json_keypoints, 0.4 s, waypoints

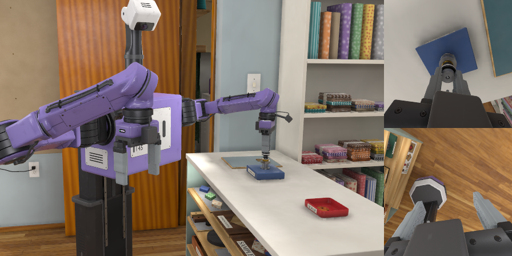R 415 -355 232, 0 0 -100, 0 -100 0, 94. L 276 549 118, 0 0 -100, -27 96 0, 25. Base. Camera 1087 -1041 506, -59 79 -17, 80 61 1
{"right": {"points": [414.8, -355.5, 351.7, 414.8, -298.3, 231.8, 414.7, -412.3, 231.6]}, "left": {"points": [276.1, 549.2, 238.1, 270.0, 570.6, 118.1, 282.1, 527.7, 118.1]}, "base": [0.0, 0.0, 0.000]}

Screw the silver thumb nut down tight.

{"right": {"points": [414.8, -355.6, 351.7, 414.7, -298.4, 231.8, 414.7, -412.4, 231.6]}, "left": {"points": [276.0, 549.4, 238.2, 272.4, 566.9, 118.2, 279.6, 531.9, 118.2]}}
